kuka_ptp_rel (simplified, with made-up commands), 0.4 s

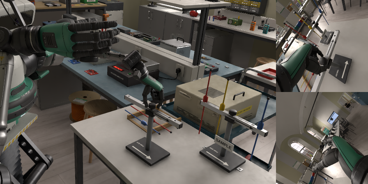R joints 62 39 -7 137 25 -85 123, 441 -198 682, 76 63 15, 62 -77 10, 96, tips 15 -12 123, 21 106 124, 4 106 125, -13 107 122, -28 104 102. L joints 71 62 -62 109 53 -81 57, 531 276 252, -1 0 -100, -97 -24 1, 21, tips 15 -22 125, 17 -72 125, 7 -44 74, -10 -40 65, -21 -39 59. Torso joints 331. Base. Camera 631 -828 822, -14 90 -42, 98 18 7

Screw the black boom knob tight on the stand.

L: GRIP(1.2)
L: SET_thumb({thumb_x 0.7, thumb_y -7.4, thumb_z -1.5})
L: SET_index({index_x -0.1, index_y 7.9, index_z -0.8})
